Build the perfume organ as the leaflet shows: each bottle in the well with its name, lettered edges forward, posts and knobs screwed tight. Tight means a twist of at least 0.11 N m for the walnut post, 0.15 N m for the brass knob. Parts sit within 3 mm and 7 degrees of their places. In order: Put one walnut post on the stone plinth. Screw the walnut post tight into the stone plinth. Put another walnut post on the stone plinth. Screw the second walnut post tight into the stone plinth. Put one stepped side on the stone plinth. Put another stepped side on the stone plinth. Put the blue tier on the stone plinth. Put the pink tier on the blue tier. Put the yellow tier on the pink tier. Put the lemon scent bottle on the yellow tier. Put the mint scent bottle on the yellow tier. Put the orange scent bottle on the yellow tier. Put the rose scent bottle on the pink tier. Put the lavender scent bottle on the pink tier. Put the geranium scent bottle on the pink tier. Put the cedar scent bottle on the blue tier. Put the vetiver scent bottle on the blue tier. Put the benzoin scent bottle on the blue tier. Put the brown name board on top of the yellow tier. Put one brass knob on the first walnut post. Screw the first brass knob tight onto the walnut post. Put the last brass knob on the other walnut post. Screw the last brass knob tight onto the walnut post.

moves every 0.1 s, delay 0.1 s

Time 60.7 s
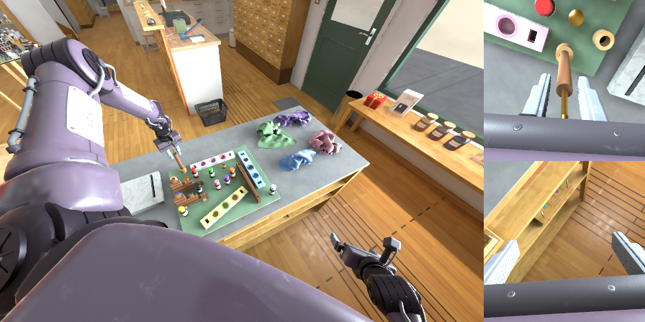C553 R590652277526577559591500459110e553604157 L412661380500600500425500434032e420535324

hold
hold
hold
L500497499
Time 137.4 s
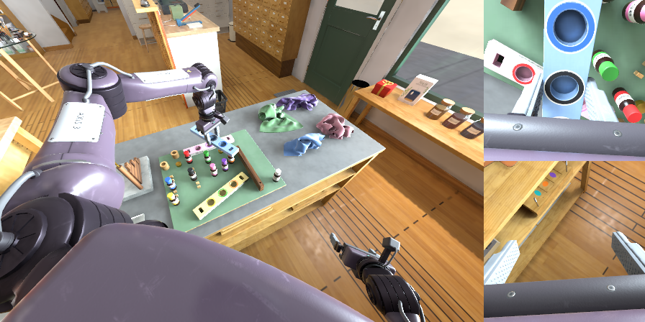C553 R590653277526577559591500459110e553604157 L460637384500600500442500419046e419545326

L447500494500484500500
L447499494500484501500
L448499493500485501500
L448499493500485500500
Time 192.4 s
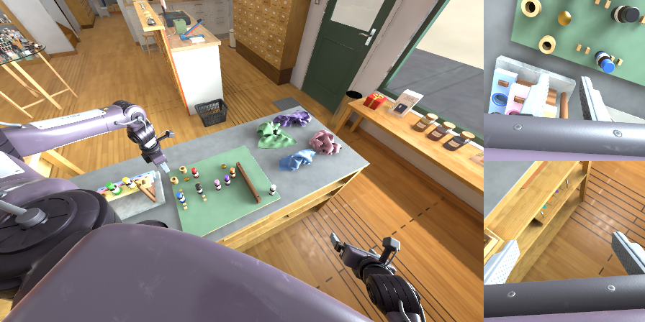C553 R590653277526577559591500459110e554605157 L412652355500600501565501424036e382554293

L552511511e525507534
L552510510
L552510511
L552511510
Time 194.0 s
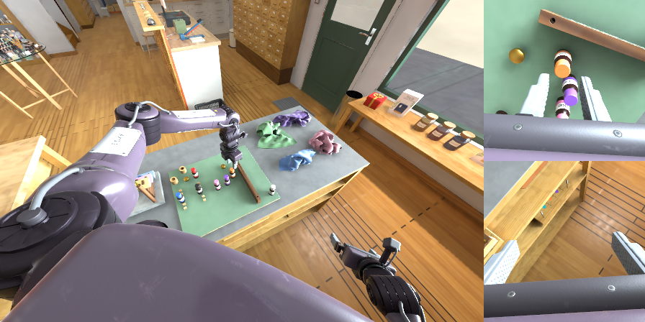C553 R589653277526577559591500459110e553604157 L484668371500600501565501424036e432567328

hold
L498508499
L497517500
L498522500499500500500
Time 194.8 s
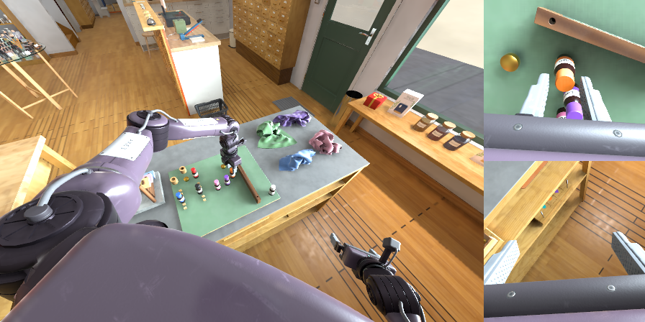C553 R590653277526577559591500459110e553604157 L483680371500600499565500424036e436573328

hold
hold
L499499499501500500464
hold
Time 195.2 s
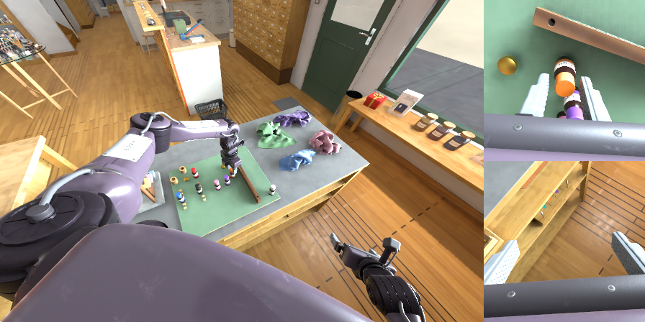C553 R590653277526577559591500459110e553604157 L483681371500600500565500424036e436574327

hold
hold
hold
hold
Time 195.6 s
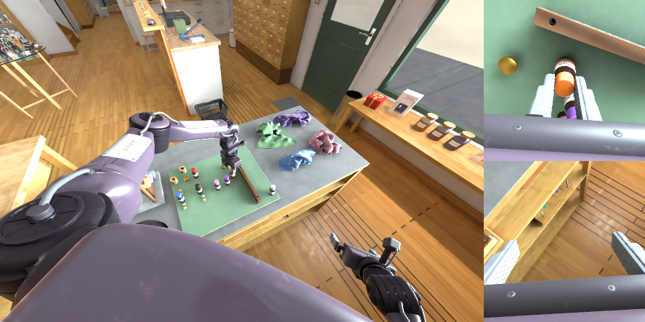C553 R590653277526577559591500459110e553604157 L483681371500600500565500424022e436574327

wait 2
L499487499
L497475498
L489466498500499499500
L478463496499498500500e473479498
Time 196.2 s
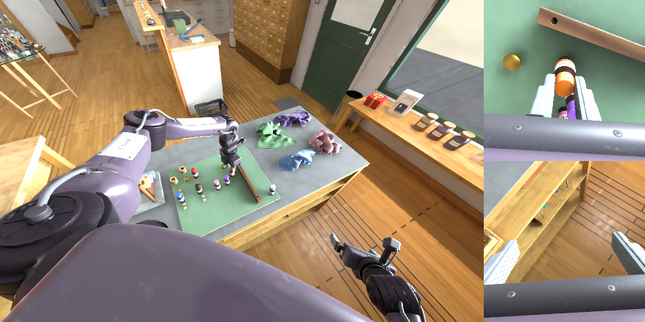C553 R589653277526577559591500459110e553604157 L482676371500600501565500424022e433571327

L465467493499498500500e466479494
L457473490500497500500
L454477485500497500500
L454480480500497500500
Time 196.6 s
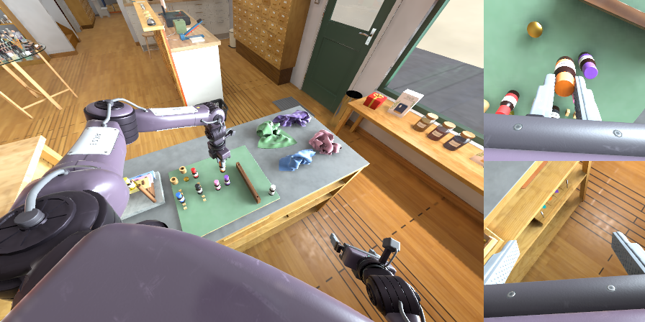C553 R589653277526577559591500459110e553604157 L468662368500600501568500426022e416563324

L456483477500497500500
L457484474499497500500
L458486470499498500500
L459488469500498500500
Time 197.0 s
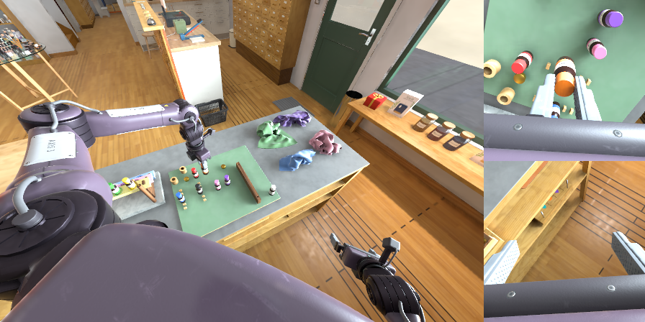C553 R590653277526577559591500459110e553604157 L448654359501600500571500429022e398558312

L459488468500497500500
L458488468
L458489468500498501500
L459490468500498501500
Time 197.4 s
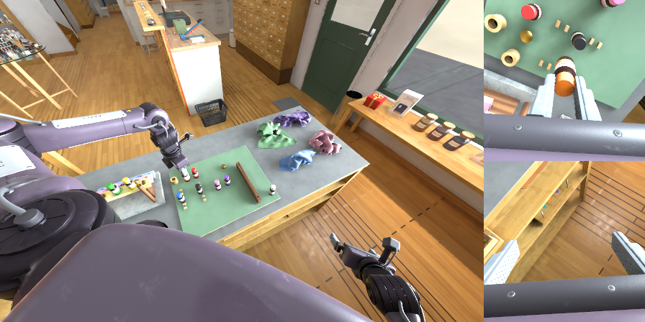C553 R590653277526577559591500459110e553604157 L430649345501600501573500432022e383554295

L458491469500498500500e481493454
L457491470500497500500
L457492471
L455492471499498500500
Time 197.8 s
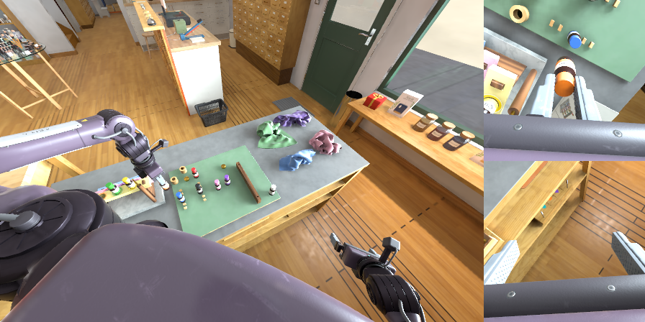C553 R590653277526577559591500459110e554605158 L413646334500600501575500434022e375550273

L454493474500498500500e497492458
L453494477500497500500e499494461
L452495480e501495470
L450496484500498501500
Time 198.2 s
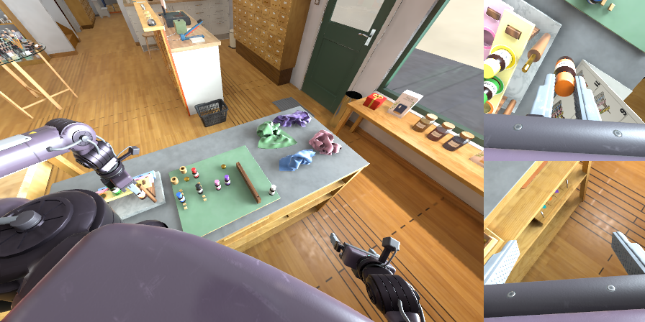C553 R590653277526577559591500459110e554605158 L390643321501600501578500437022e373546255

L448499491500497501500
L448501498500497500500
L449503505500497500500
L452505509500498501500e499503520
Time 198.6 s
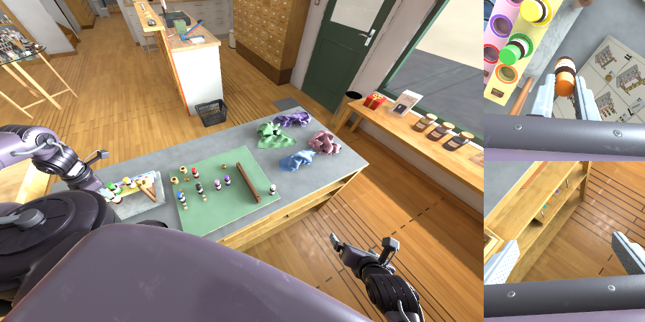C553 R590653277526577559591500459110e554605158 L367643317501600500580500440022e374544250

L458505512500498501500e499505522
L467504513e499507522
L477503510500499501500e500503520
L485502507501499501500e501502515
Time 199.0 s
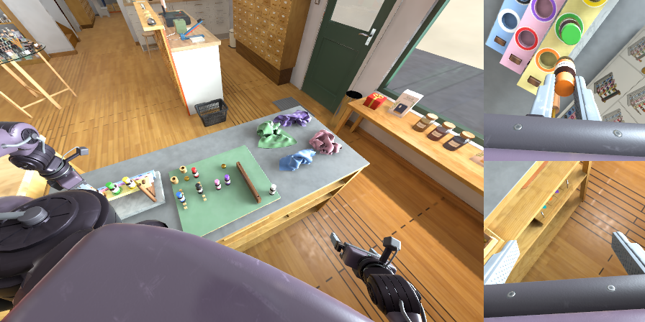C553 R590652277526577559591500459110e554605158 L348645322501600500582499443022e374545259

L493500502e500503506
hold
L500499499
hold
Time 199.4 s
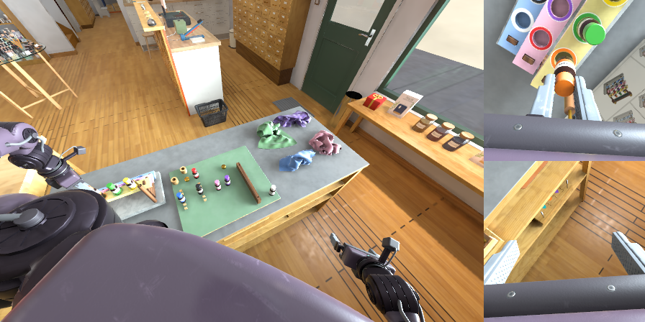C553 R590654277526577559591500459110e554605158 L344647324500600501582500443022e373547262

hold
L501501500
L501503500
L501504501
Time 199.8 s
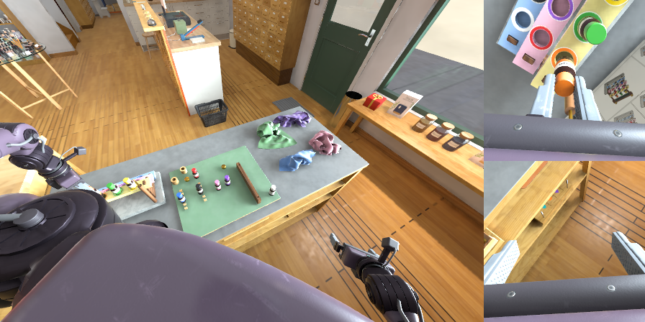C553 R590654277526577559591500459110e554605158 L344647324500600501582500443022e373547263

L501504501
L501504500
L500504499
L500504499
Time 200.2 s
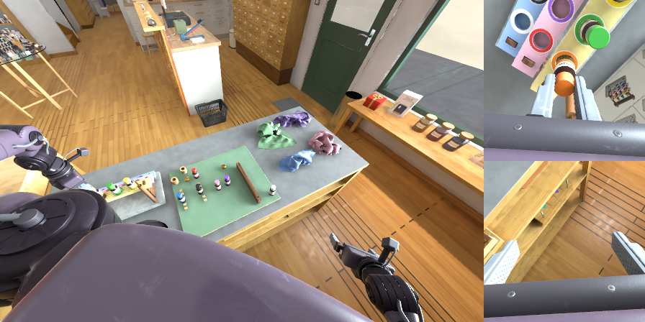C553 R590654277526577559591500459110e554605158 L344650325500600501582500443022e374548264

L501504499
L501504499
L501504499
L501505499
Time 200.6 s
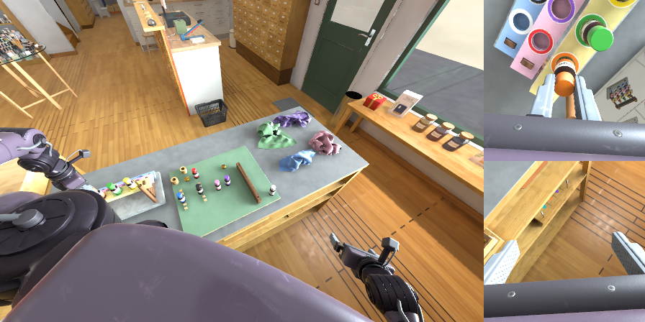C553 R590654277526577559591500459110e554605158 L344652325500600501582500443022e374548265

L501504499
hold
L500499499
hold
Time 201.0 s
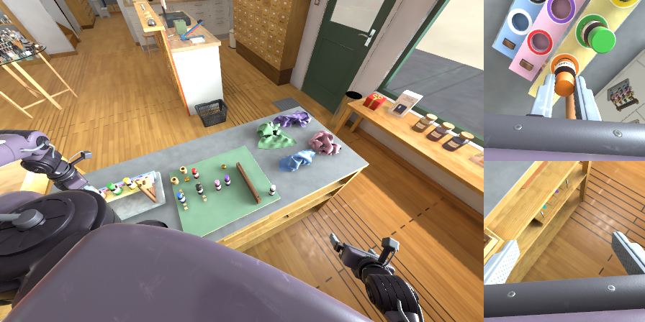C553 R590654277526577559591500459110e554605158 L344653325500600501582501443022e373548266

hold
L501499499
hold
hold
L501499499500500500510
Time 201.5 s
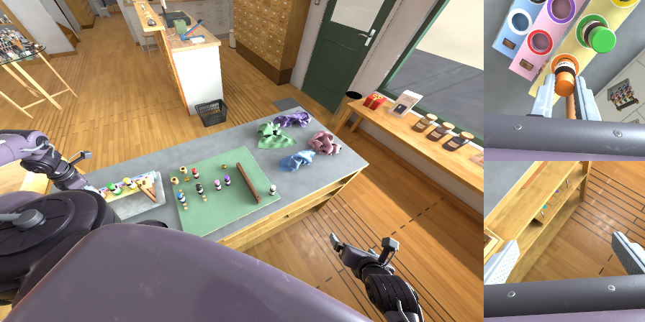C553 R590654277526577559591500459110e554605158 L344653325500600501582500443022e374548266

hold
hold
hold
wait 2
L501495499
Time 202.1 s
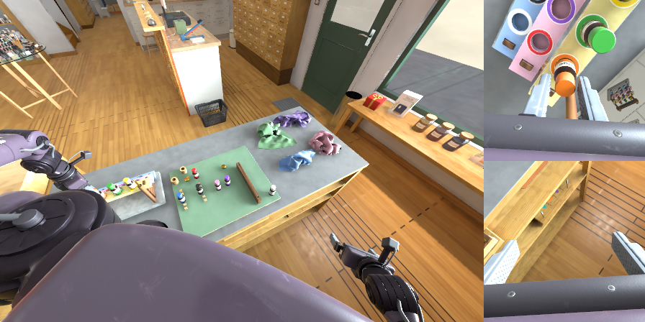C553 R590654277526577559591500459110e554605158 L344653325500600501582500443032e374548266

L500485499
L503478500500500501504
L509477503
L517481509
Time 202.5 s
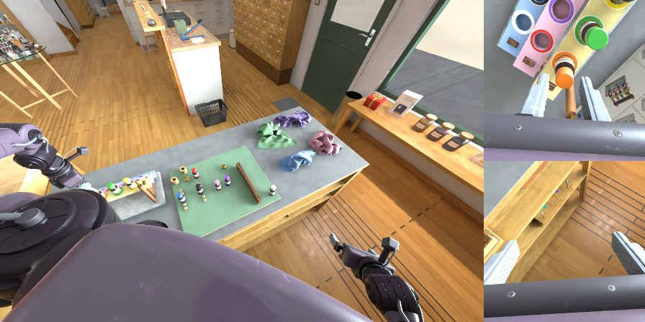C553 R590654277526577559591500459110e554605158 L345647325499600501582501443036e374547264

L529489517
L539496522
L545500524
L547503524500500499500
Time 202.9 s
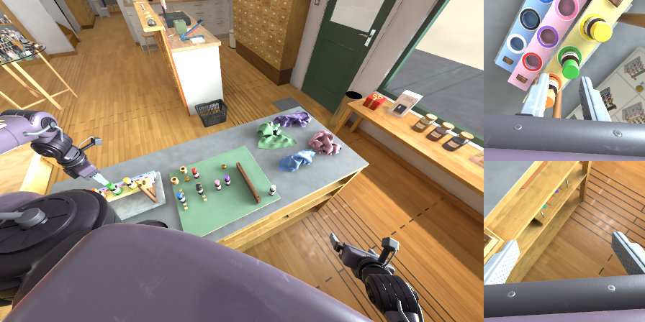C553 R590654277526577559591500459110e554605158 L356643332499600501582501443036e374547265

L548505521
L548507518
L549508516
L550508514
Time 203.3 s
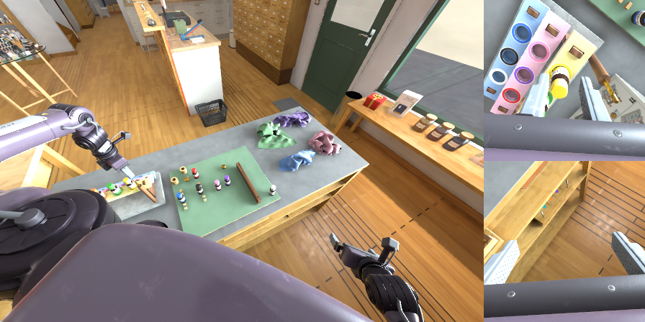C553 R590654277526577559591500459110e554605158 L379646343500600501582500443036e375549273

L550509512
L550511510
L550512507
L550512505
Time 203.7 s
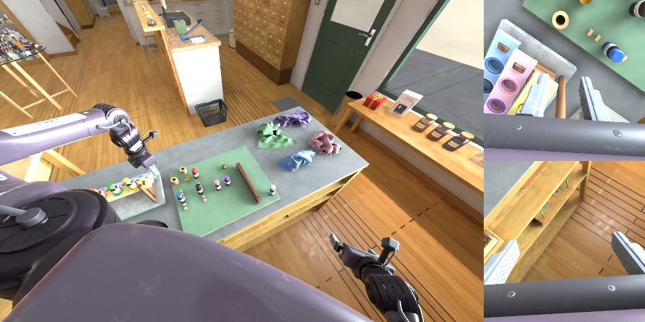C553 R590654277526577559591500459110e554605158 L401651349500600501582501443036e378551284

L551512503
L551513502
L550513501
L550513501e521506531
